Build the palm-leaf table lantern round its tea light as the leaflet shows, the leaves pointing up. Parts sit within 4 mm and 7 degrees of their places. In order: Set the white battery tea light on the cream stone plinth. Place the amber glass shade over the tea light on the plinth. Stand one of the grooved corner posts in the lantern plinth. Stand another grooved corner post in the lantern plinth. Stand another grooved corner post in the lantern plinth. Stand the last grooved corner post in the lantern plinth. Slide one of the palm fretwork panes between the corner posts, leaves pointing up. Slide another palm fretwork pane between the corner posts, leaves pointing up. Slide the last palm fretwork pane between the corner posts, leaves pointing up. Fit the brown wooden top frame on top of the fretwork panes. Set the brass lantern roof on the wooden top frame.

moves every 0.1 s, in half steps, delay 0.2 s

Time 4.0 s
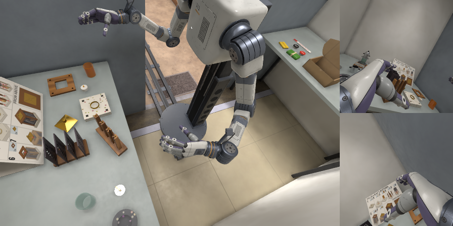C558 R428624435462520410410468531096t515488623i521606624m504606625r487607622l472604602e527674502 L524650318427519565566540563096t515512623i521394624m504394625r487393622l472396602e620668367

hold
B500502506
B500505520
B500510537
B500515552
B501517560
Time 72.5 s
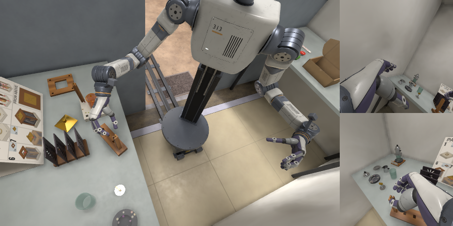C558 R461664324549573453431500428027t515526625i521567626m504567625r487569622l473570610e478664436 L628650304402519494502540592096t515512623i521394624m504394625r487393622l472396602e662668407

R510540490501502499500
R509530492t500506500i500494500m500495500r500495500l500495500
R506518494
R504514496t500506500i500494500m500495500r500495500l500495500
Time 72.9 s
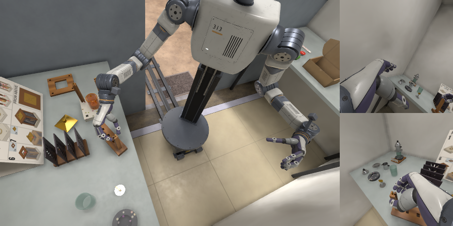C558 R463672322549573453430501428026t515526625i521567626m504567625r487568622l473570610e482666436 L628650304402519494502539592096t515512623i521394624m504394625r487393622l472396602e662668407

Rt499505500i500494500m500495500r500495500l500494500
R500502500t499500500i500499500m500495500r500495500l500494500
Rt500504499i500497499m500499500r500493500l500494500
Rt501512496i500495498m500499499
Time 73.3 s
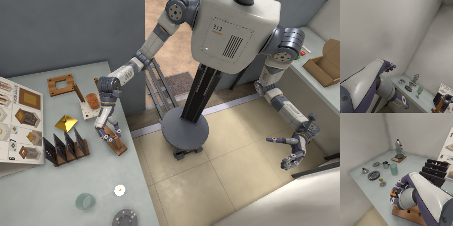C558 R464675321549573453430501429015t515531625i521561626m504561626r487562622l472563610e484667435 L628650304402519494502540592096t515512623i521394624m504394625r487393622l472396602e662668407

Rt502519494i500492497m500498498
Rt502519494i500491497m500496498
Ri499489496m500494497r500499500l500499500
R500492500
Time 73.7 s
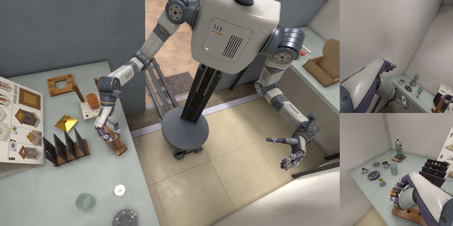C558 R464675321549573453430501429014t515533624i521561626m504562626r487556622l472558610e484667435 L628650304402519494502539592096t515512623i521394624m504394625r487393622l472396602e662668407

R500486500
R499480499
R500480500
R499476501
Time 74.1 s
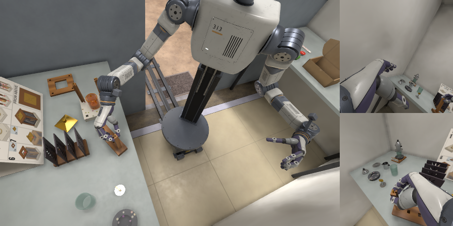C558 R464673321549573453430501429013t515533624i521561626m504562625r487555622l472557610e483667435 L628650304402519494502539592096t515512623i521394624m504394625r487393622l472396602e662668407

R497472503500504500500
R489466511500516500500
R481466521500526500500
R474474528500532500500
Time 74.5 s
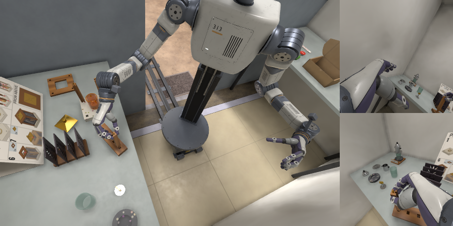C558 R463667321548573451428501430013t516533624i521561626m504562625r487555622l472557610e482666434 L628650304402519494502539592096t515512623i521394624m504394625r487393622l472396602e662668407

R473482529500536500500
R473488529499538501500
R473494529501538501500
R471494528501538501500
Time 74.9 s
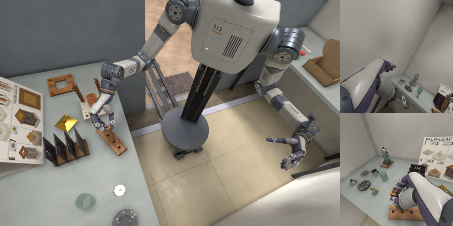C558 R457662327534573441413500450013t516533624i521561626m504562625r487555622l472557610e486668436 L628650304402519494502540592096t515512623i521394624m504394625r487393622l472396602e662668407

R471496528500536500500
R474500528500536500500
R473500529501538501500
R473500527501538501500
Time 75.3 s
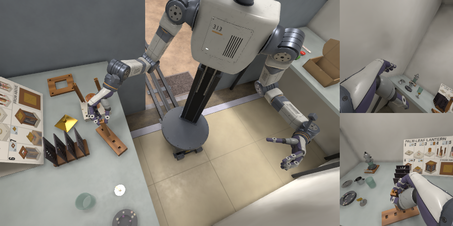C558 R450661333516573434403500476013t516533624i521561626m504562625r487555622l472557610e493671436 L628650304402519494502539592096t515512623i521394624m504394625r487393622l472396602e662668407

R473500527499538501500
R473502527499536501500
R473504527501536501500e510504490
R471502525501536501500e492498494
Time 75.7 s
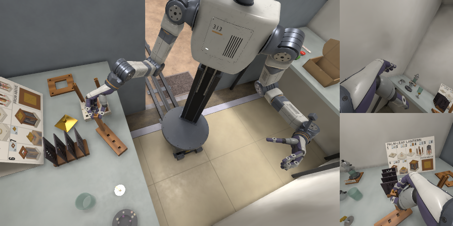C558 R444661339497573432400499504013t516533624i521561626m504562625r487555622l472557610e501674433 L628650304402519494502539592096t515512623i521394624m504394625r487393622l472396602e662668407

R471502525500538500500e496498490
R473502524500538500500e494498489
R474502525500536500500e486496489
R471502525501536501500e492496483
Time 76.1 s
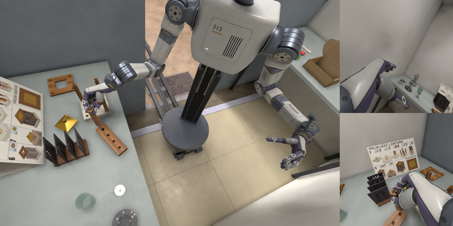C558 R437662345478573435405499532013t516533624i521561626m504562625r487555622l472557610e502674431 L628650304402519494502540592096t515512623i521394624m504394625r487393622l472396602e662668407

R471502525501538501500e502498473
R473502524500538500500e503498469
R471504525500538500500e492496474
R471504525500538500500e485494476
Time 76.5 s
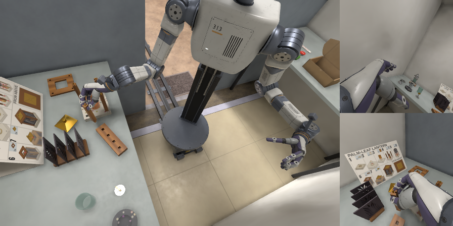C558 R430662351461573444417498556013t516533624i521561626m504562625r487555622l472557610e501674427 L628650304402519494502540592096t515512623i521394624m504394625r487393622l472396602e662668407

R470504524500536500500e480490477
R470504524500536500500e485490473
R470506524501538501500e489490469
R474508522501536501500
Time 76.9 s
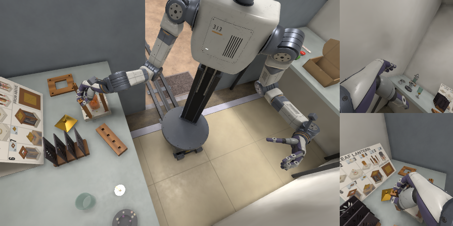C558 R423663357447573457436499577013t516533624i521561626m504562625r487555622l472557610e498673422 L628650304402519494502540592096t515512623i521394624m504394625r487393622l472396602e662668407

R476510521500532500500
R483514514500522500500
R490516507500512500500
R496512501
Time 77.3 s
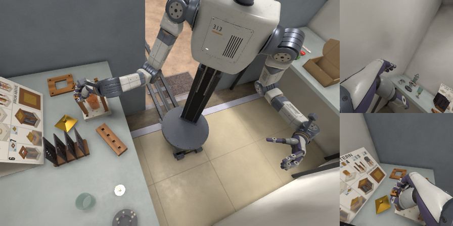C558 R417665362437573472457498590013t516533624i521561626m504562625r487555622l472557610e496671416 L628650304402519494502539592096t515512623i521394624m504394625r487393622l472396602e662668407

R499508501
Rt501516494
R500502500
hold
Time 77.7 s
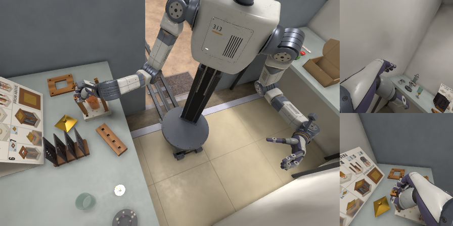C558 R417667363436573474460498592013t516533624i521561626m504562625r487555622l472557610e497671415 L628650304402519494502539592096t515512623i521394624m504394625r487393622l472396602e662668407

hold
R501504499
R501508499499500501500
R500510500
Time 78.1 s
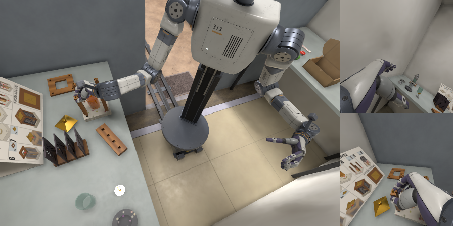C558 R417668363437573474460498592013t515533624i521561625m504562625r487555622l472557610e497671415 L628650304402519494502539592096t515512623i521394624m504394625r487393622l472396602e662668407

R500508500499500501500
hold
hold
hold
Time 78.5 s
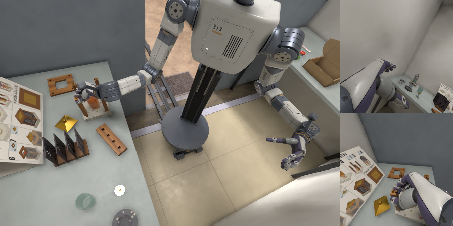C558 R417669363436572473460499592013t515533624i521561625m504562625r487555622l472557610e498671416 L628650304402519494502540592096t515512623i521394624m504394625r487393622l472396602e662668407

R501502501
R500504500
R499506501
R500508500
R501512501500502500500
R501514501
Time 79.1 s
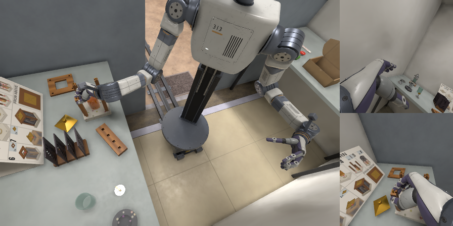C558 R417670363436572473460499592013t515533624i521561625m504562625r487555622l472557610e498671416 L628650304402519494502540592096t515512623i521394624m504394625r487393622l472396602e662668407

R500514500
R500512500
R500508500
R500504500
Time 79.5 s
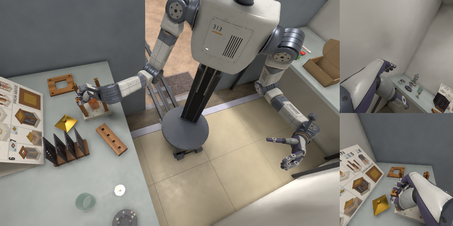C558 R417673363435572473461499592013t515533624i521561625m504562625r487555622l472557610e499672416 L628650304402519494502539592096t515512623i521394624m504394625r487393622l472396602e662668407

R500502500
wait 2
R500500500t501508498i500494498m500497499
R500498500t499500500i500499500m500499500
Rt500498500i500502500m500502500r500502500l500502500
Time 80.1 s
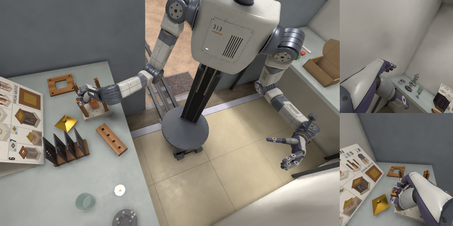C558 R417674363435572473461499592013t515533624i521561625m504562625r487555622l472557610e500672417 L628650304402519494502540592096t515512623i521394624m504394625r487393622l472396602e662668407

Rt500496500i500504500m500505500r500505500l500505500
Rt500495500i500506500m500506500r500508499l500509500
Rm500504500r500509500
Rr500509500l500508500
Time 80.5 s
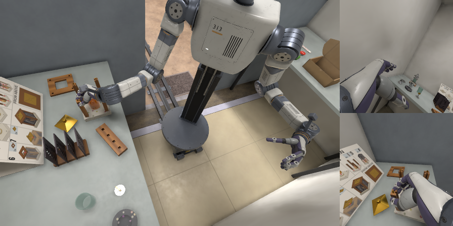C558 R417674363436572473461499592020t515530624i521564626m504565625r487558622l472561610e500672417 L628650304402519494502539592096t515512623i521394624m504394625r487393622l472396602e662668407

R500498500
R506484503
R511468506e494498500
R517452506499498501500e492498500
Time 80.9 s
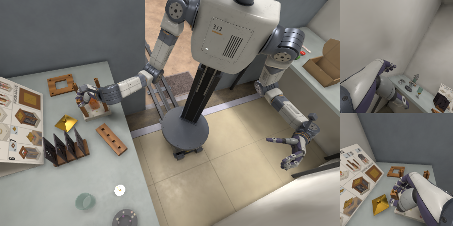C558 R417673363436572473461499592027t515526624i521568626m504568625r487568621l472570610e499672417 L628650304402519494502539592096t515512623i521394624m504394625r487393622l472396602e662668407

R518444502499494501500t500505500i500495500m500495500r500495500l500495500e489496497
R509450489497482500500t500506499i500496499m500499500
R495462474496472501500t500504500i500496500m500496500
R486474466497464503500t500505499i500496499m500499500
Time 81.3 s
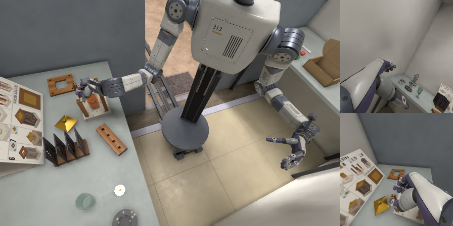C558 R420663363436571470457499590022t515528624i521565626m504565625r487566622l472568610e498672416 L628650304402519494502540592096t515512623i521394624m504394625r487393622l472396602e662668407

R482484462497462503500t500498500i501500500m500499500
R481490460494462503500t500505499i500497499m500498499
R478494460494462503500t500498501i500501501m500499500
R476498459496462504500i500501500e471492528
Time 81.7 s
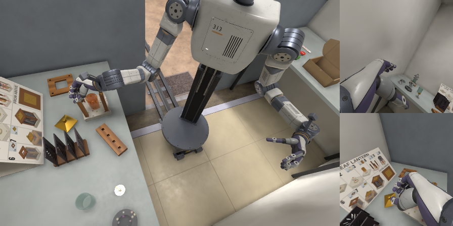C558 R417658355445569453435501576016t515532624i521562625m504564625r487563621l472565610e495671419 L628650304402519494502540592096t515512623i521394624m504394625r487393622l472396602e662668407

R476500459496462504500
R475500457496460501500t500499500
R474502459496460501500
R472502457494460503500
